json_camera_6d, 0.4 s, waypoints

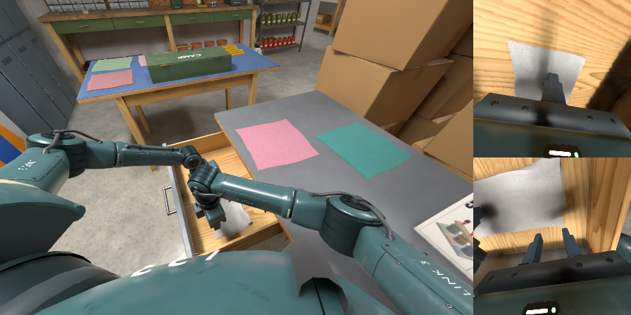R -72 199 575, 2 69 72, 47 63 -62, 39. L -86 116 740, 31 56 76, 87 -50 1, 0. Base. Head 18 46. Camera 1281, 0 -70 -72
{"right": {"position": [-0.072, 0.199, 0.575], "rotation": [0.885, -0.347, 0.311, 0.465, 0.630, -0.622], "gripper": 0.039}, "left": {"position": [-0.086, 0.116, 0.740], "rotation": [-0.391, -0.657, 0.644, 0.865, -0.501, 0.014], "gripper": 0.000}, "base": [0.000, 0.000, 0.000], "head": [0.320, 0.799]}

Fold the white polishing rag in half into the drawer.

{"right": {"position": [-0.074, 0.203, 0.580], "rotation": [0.921, -0.279, 0.273, 0.390, 0.671, -0.630], "gripper": 0.039}, "left": {"position": [-0.086, 0.117, 0.741], "rotation": [-0.391, -0.657, 0.645, 0.866, -0.499, 0.017], "gripper": 0.000}, "base": [0.000, 0.000, 0.000], "head": [0.320, 0.799]}
